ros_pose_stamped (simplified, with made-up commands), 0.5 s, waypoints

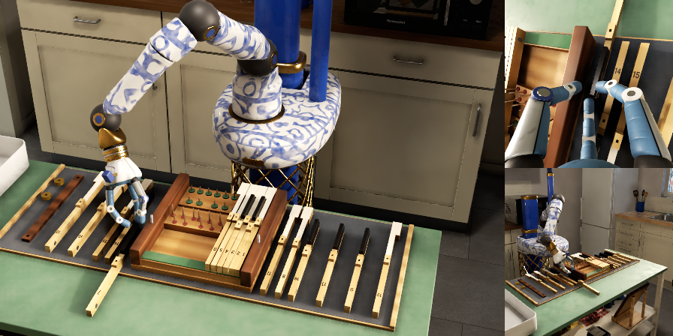R 563 -163 74, 42 41 -81, -23 -82 -53, 25, tips 0 -21 146, 17 10 147, -18 10 146. Base. Camera 1909 507 1197, -80 -23 -55, -27 96 1
pose: {position: {x: 0.5632, y: -0.1629, z: 0.0735}, orientation: {x: -0.936, y: 0.171, z: -0.176, w: 0.251}}
gripper: {position: 0.0246}
thumb: {thumb_x: 0.0000, thumb_y: -0.0205, thumb_z: 0.1464}
index: {index_x: 0.0173, index_y: 0.0103, index_z: 0.1467}
middle: {middle_x: -0.0175, middle_y: 0.0103, middle_z: 0.1462}
base: {forward: 0.0000, left: 0.0000, turn_left: 0.000}

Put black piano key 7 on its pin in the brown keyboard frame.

pose: {position: {x: 0.6062, y: -0.1635, z: 0.0942}, orientation: {x: -0.973, y: 0.122, z: -0.113, w: 0.159}}
gripper: {position: 0.0251}
thumb: {thumb_x: 0.0000, thumb_y: -0.0213, thumb_z: 0.1464}
index: {index_x: 0.0173, index_y: 0.0105, index_z: 0.1468}
middle: {middle_x: -0.0178, middle_y: 0.0108, middle_z: 0.1466}
base: {forward: 0.0001, left: 0.0000, turn_left: 0.000}
